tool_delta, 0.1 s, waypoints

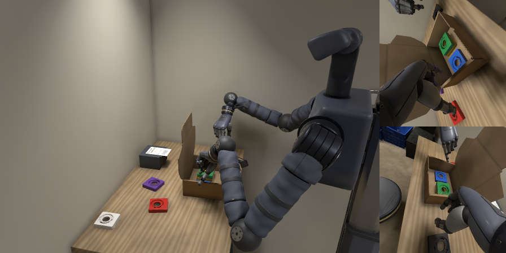R 182 636 1325, 13 99 -10, -63 0 -78, 13, tips 15 27 124, 15 66 125, 6 43 74, -10 40 66, -21 39 60. L 43 649 1016, -53 84 -8, -6 -13 -99, 61, tips 15 5 125, 15 -99 125, 6 -43 74, -10 -40 66, -21 -39 60. Base. Camera 1618, 0 39 92, 100 0 0

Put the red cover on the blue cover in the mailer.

R500500500500500500499t500500500i500501500m500501500r500501500l499500499 L479556527499514497499t500500500m500500500r500500499l500501499 B500500501
